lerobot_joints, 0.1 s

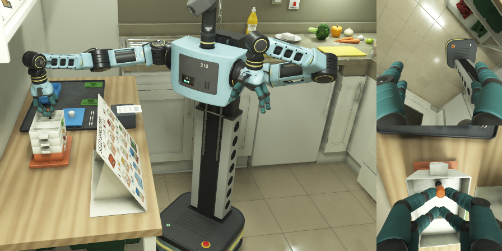R joints 80 44 -53 47 -113 110 45, 564 -438 173, -6 6 -100, -68 72 9, 10, tips 19 -11 130, 19 15 130, -19 5 130, -19 -5 130. L joints 34 110 8 132 -47 108 -50, 260 309 325, 0 0 -100, -8 -100 0, 112, tips 19 66 131, 19 -66 131, -19 -66 131, -19 66 131. Torso joints 703. Base. Camera 1446 802 927, -74 -46 -49, -55 83 4
{"right_j1.pos": 79.8, "right_j2.pos": 44.0, "right_j3.pos": -52.5, "right_j4.pos": 47.3, "right_j5.pos": -113.4, "right_j6.pos": 110.1, "right_j7.pos": 44.5, "right_grip.pos": 9, "right_thumb_x.pos": 18.6, "right_thumb_y.pos": -10.5, "right_thumb_z.pos": 130.2, "right_index_x.pos": 18.6, "right_index_y.pos": 15.2, "right_index_z.pos": 130.4, "right_middle_x.pos": -18.6, "right_middle_y.pos": 5.4, "right_middle_z.pos": 129.8, "right_ring_x.pos": -18.6, "right_ring_y.pos": -5.0, "right_ring_z.pos": 129.7, "left_j1.pos": 33.8, "left_j2.pos": 109.6, "left_j3.pos": 7.8, "left_j4.pos": 132.2, "left_j5.pos": -47.2, "left_j6.pos": 107.6, "left_j7.pos": -50.3, "left_grip.pos": 100, "left_thumb_x.pos": 18.6, "left_thumb_y.pos": 66.1, "left_thumb_z.pos": 131.0, "left_index_x.pos": 18.6, "left_index_y.pos": -66.1, "left_index_z.pos": 131.0, "left_middle_x.pos": -18.6, "left_middle_y.pos": -66.1, "left_middle_z.pos": 131.0, "left_ring_x.pos": -18.6, "left_ring_y.pos": 66.1, "left_ring_z.pos": 131.0, "t1.pos": 702.8, "forward.pos": 0.0, "left.pos": 0.0, "turn_left.pos": 0.0}

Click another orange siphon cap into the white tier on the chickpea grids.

{"right_j1.pos": 79.7, "right_j2.pos": 43.3, "right_j3.pos": -52.8, "right_j4.pos": 45.4, "right_j5.pos": -113.5, "right_j6.pos": 109.8, "right_j7.pos": 43.7, "right_grip.pos": 0, "right_thumb_x.pos": 18.6, "right_thumb_y.pos": 2.7, "right_thumb_z.pos": 124.2, "right_index_x.pos": 18.6, "right_index_y.pos": -9.5, "right_index_z.pos": 117.5, "right_middle_x.pos": -18.6, "right_middle_y.pos": -15.1, "right_middle_z.pos": 117.6, "right_ring_x.pos": -18.6, "right_ring_y.pos": 14.5, "right_ring_z.pos": 117.7, "left_j1.pos": 33.8, "left_j2.pos": 109.6, "left_j3.pos": 7.8, "left_j4.pos": 132.2, "left_j5.pos": -47.2, "left_j6.pos": 107.6, "left_j7.pos": -50.3, "left_grip.pos": 100, "left_thumb_x.pos": 18.6, "left_thumb_y.pos": 66.1, "left_thumb_z.pos": 131.0, "left_index_x.pos": 18.6, "left_index_y.pos": -66.1, "left_index_z.pos": 131.0, "left_middle_x.pos": -18.6, "left_middle_y.pos": -66.1, "left_middle_z.pos": 131.0, "left_ring_x.pos": -18.6, "left_ring_y.pos": 66.1, "left_ring_z.pos": 131.0, "t1.pos": 702.8, "forward.pos": 0.1, "left.pos": 0.1, "turn_left.pos": 0.0}
